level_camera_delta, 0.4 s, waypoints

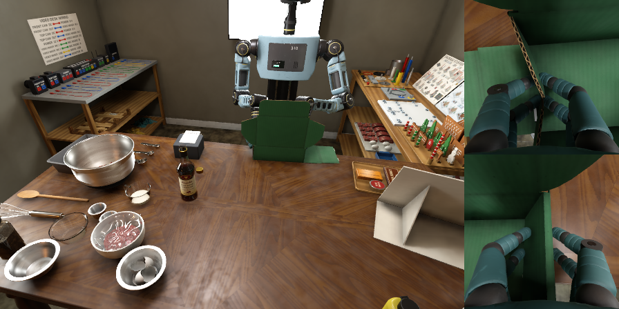R 107 650 1026, -8 77 -64, -99 0 13, 27, tips 19 -22 131, 19 21 131, -19 22 131, -19 -35 131. L 314 669 1015, -7 94 -34, -98 0 20, 0, tips 20 2 128, 19 -10 129, -19 -6 128, -19 6 128. Base. Camera 1581, -1 56 83, 100 1 0

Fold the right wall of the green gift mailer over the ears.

R492501498500498500494t500499500i500492500m500492500r500501500 L501514500502500500500t498477485i500536475m500531478r500470478 B500500500
